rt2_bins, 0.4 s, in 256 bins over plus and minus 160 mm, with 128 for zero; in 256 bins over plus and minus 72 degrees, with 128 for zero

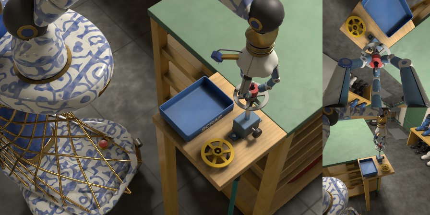R 615 128 186, -1 1 -100, 8 100 1, 24, tips 0 -20 145, 17 10 145, -17 11 145. Base. Camera 814 -584 1169, -31 47 -83, 87 49 -5

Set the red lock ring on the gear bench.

0 128 128 128 127 127 209 239 128 127 128 128 128 128 128 128 128 128 128 128
